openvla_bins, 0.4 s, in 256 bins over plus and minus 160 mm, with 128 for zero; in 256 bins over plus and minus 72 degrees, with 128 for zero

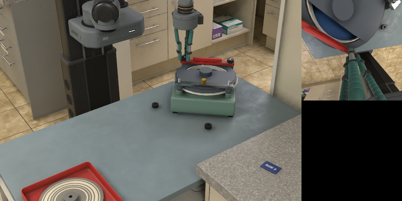R 143 -185 1888, 2 85 53, -38 50 -78, 25. Base. Camera 993, -3 -85 -53

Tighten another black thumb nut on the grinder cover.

128 128 128 130 202 174 37 128 128 128
